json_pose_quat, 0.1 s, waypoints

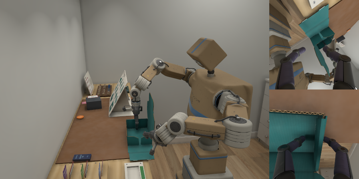R 457 -101 36, 0 -5 -100, 0 -100 5, 49, tips 0 -33 146, 0 33 147. L 402 246 123, 8 -79 -60, 86 -25 44, 50, tips 0 34 146, 0 -33 147. Base. Camera 560 1185 693, -7 -95 -30, -100 8 -3
{"right": {"position": [0.457, -0.101, 0.036], "rotation": [0.024, 1.000, 0.001, 0.000], "gripper": 0.049, "thumb": [0.000, -0.033, 0.146], "index": [0.000, 0.033, 0.147]}, "left": {"position": [0.402, 0.246, 0.123], "rotation": [0.403, 0.766, 0.463, -0.189], "gripper": 0.050, "thumb": [0.000, 0.034, 0.146], "index": [0.000, -0.033, 0.147]}, "base": [0.000, 0.000, 0.000]}

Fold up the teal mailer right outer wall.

{"right": {"position": [0.457, -0.097, 0.035], "rotation": [0.040, 0.999, 0.000, -0.001], "gripper": 0.050}, "left": {"position": [0.398, 0.248, 0.108], "rotation": [0.425, 0.872, 0.235, -0.061], "thumb": [0.000, 0.033, 0.146]}, "base": [-0.001, 0.000, 0.000]}
